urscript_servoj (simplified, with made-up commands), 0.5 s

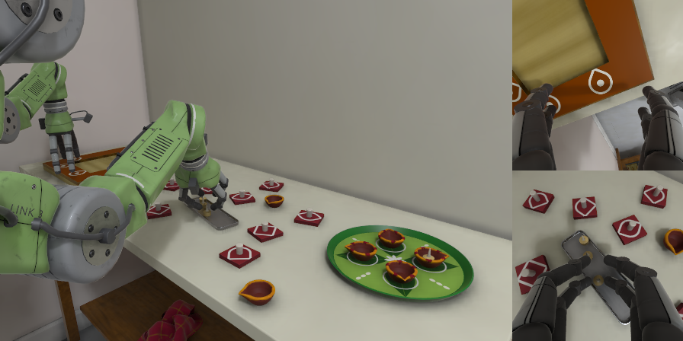R joints -21 -40 84 62 30 -84 105, 529 -1 41, 52 29 -80, 50 -87 0, 18, tips 18 -17 147, 18 17 147, -18 17 147, -18 -17 147. L joints 38 10 67 35 127 140 143, 482 509 66, 4 1 -100, -58 -81 -3, 126, tips 18 74 147, 18 -74 147, -18 -74 147, -18 74 147. Torso joints 607. Base. Camera -45 -538 360, 78 54 -31, 56 -83 -1
right: servoj([-0.3664, -0.6904, 1.4719, 1.0878, 0.5188, -1.4678, 1.8358])
right: rq_move(219)
right: set_thumb([0.018, -0.017, 0.147])
right: set_index([0.018, 0.017, 0.147])
right: set_middle([-0.018, 0.017, 0.147])
right: set_ring([-0.018, -0.017, 0.147])
left: servoj([0.6713, 0.1663, 1.1689, 0.6048, 2.2242, 2.4433, 2.4877])
left: rq_move(0)
left: set_thumb([0.018, 0.074, 0.147])
left: set_index([0.018, -0.074, 0.147])
left: set_middle([-0.018, -0.074, 0.147])
left: set_ring([-0.018, 0.074, 0.147])
set_torso([0.607])
set_base([0.000, 0.000, 0.0000])

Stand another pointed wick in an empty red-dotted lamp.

right: servoj([-0.3680, -0.6881, 1.4635, 1.0858, 0.5127, -1.4548, 1.8317])
right: rq_move(224)
right: set_thumb([0.018, -0.015, 0.147])
right: set_index([0.018, 0.014, 0.147])
right: set_middle([-0.018, 0.014, 0.147])
right: set_ring([-0.018, -0.014, 0.147])
set_base([0.000, 0.000, 0.0001])
